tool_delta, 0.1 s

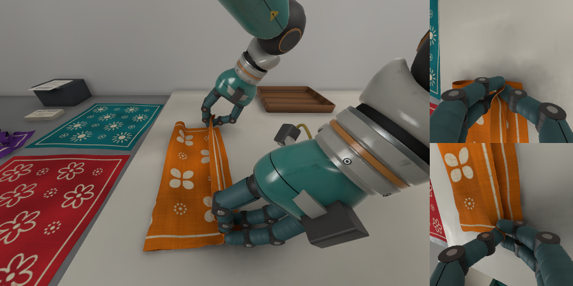R 20 207 91, -53 85 6, 85 53 -4, 0, tips 0 -4 144, 12 3 145, -12 5 145. L -6 206 361, -47 85 24, 87 49 -2, 0, tips 0 5 144, 12 -4 145, -12 -5 146. Base. Head 0 38. Camera 1035, 0 61 79, 100 0 0

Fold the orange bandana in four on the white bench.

R500499498500500500500t500493501i500508501m500505501 L501499499500500500500t500506501i500493501m500495501 B500500500
